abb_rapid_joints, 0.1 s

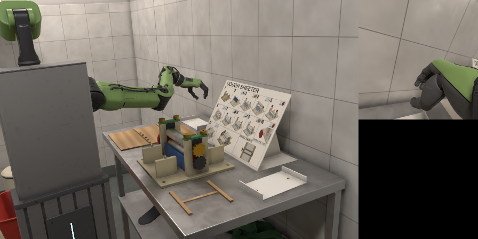R joints 30 71 55 -89 94, 322 -842 158, 5 -46 -89, -63 -70 33, 28, tips 15 25 124, 21 68 125, 4 68 125, -13 69 122. Torso joints 632. Base. Camera -1054 146 533, 82 -50 -28, -54 -84 -6
MoveAbsJ [30.0,71.4,55.5,-88.7,94.2], vmax, fine, tool0;
g_MoveTo 28.0;
Set_thumb [14.7,25.1,124.2];
Set_index [21.1,68.1,125.2];
Set_middle [4.2,68.1,125.2];
Set_ring [-12.7,68.5,121.5];
Set_torso [632.5];
Set_base [0.0,0.0,0.0];

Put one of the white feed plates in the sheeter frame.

MoveAbsJ [34.0,70.9,51.7,-92.1,98.0], vmax, fine, tool0;
g_MoveTo 27.6;
Set_thumb [14.4,25.5,124.3];
Set_index [21.1,68.2,125.2];
Set_middle [4.2,68.0,125.2];
Set_ring [-12.7,68.5,121.6];
